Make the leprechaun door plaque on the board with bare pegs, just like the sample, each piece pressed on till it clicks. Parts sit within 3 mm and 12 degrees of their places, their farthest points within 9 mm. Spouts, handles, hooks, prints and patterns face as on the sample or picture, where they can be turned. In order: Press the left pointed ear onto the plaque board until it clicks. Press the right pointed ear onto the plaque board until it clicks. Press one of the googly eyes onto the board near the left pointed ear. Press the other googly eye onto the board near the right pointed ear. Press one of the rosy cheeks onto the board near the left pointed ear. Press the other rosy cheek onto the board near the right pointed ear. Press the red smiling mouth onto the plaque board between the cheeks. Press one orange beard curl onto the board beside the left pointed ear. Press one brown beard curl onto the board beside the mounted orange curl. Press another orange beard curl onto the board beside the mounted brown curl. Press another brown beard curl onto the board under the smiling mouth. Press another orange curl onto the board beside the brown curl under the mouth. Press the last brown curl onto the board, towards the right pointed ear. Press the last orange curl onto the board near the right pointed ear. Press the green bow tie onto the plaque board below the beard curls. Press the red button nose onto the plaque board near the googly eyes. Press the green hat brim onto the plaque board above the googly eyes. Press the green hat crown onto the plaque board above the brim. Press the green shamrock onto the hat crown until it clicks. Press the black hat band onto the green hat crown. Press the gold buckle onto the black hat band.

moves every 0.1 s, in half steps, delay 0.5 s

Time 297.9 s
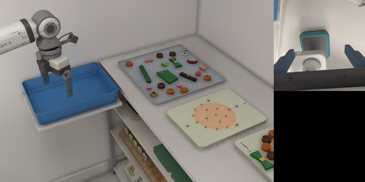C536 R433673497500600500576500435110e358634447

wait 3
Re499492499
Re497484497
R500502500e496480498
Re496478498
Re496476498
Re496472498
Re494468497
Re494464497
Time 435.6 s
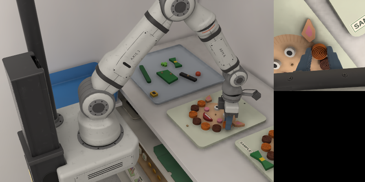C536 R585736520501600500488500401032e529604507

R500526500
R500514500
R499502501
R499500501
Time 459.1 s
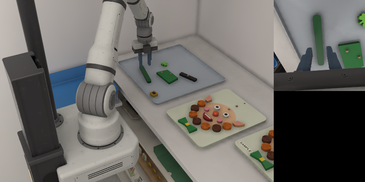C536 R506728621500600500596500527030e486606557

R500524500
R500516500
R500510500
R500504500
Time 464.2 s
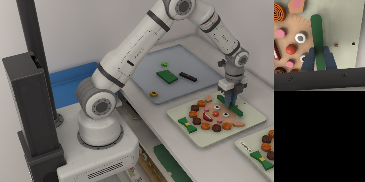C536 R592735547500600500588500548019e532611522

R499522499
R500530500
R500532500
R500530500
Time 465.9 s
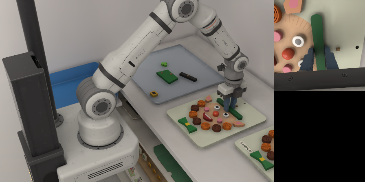C536 R592738547500600501588499548027e533613522

R457464553500466500540
R440474571500454500540
R431488582500446500540
R430496586500442500540
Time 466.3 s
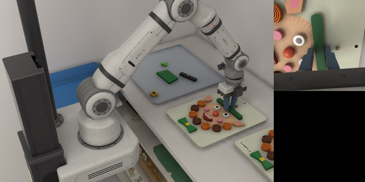C536 R592736547500600500588500548025e532611522

R430500586500444500540
R428498585500444500540
R428498585501444501540
R430500586501444501540
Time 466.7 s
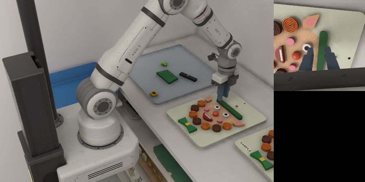C536 R582728559500600500572500569030e523605527

R430500586501444501537
R428500585500444500500
R428500585500446500500
R430500586501446501500
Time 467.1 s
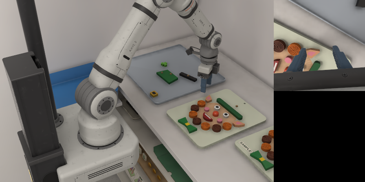C536 R567728577501600500538500592066e515604536

R434500582501444501500
R440500574500444500500
R451500559500452500500
R464500544501466501500
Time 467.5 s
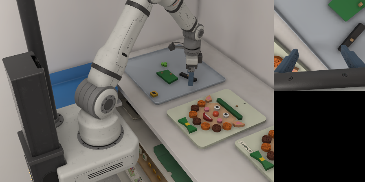C536 R552728595501600500498500600102e508606545

R479500525501480501500
hold
hold
hold
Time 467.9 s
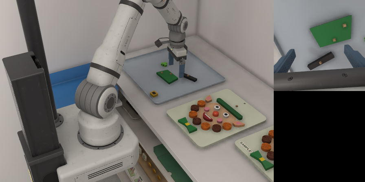C536 R539728611501600500460501591108e501608553

hold
R500518500
R499538499
R499546499
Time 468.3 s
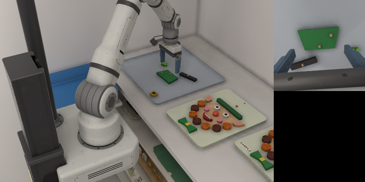C536 R535728616500600500448500585108e500609555

R500542500
R500532500
R500526500
R500516500
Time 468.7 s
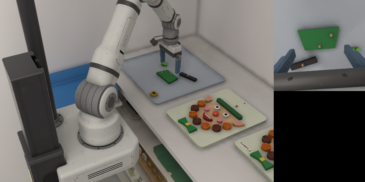C536 R535730616500600500448500586108e501611556

R500510500501500499460
R500504500501500499460
R500502500500500500460
R500500500500500500460
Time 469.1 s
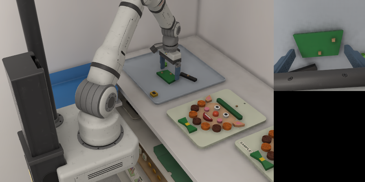C536 R535738616500600500448500586108e503614559

R500500500500500500490
R499500499500500500490
R500496500500500500490
R500476500
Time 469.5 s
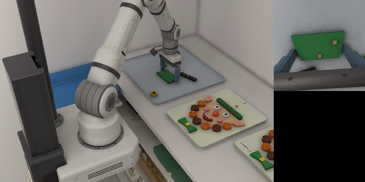C536 R535740616500600501448500586095e503615560

R503456497500502500500
R515454484500520500500
R530464467500544500500
R547476451499566501500
R558484442499580501500
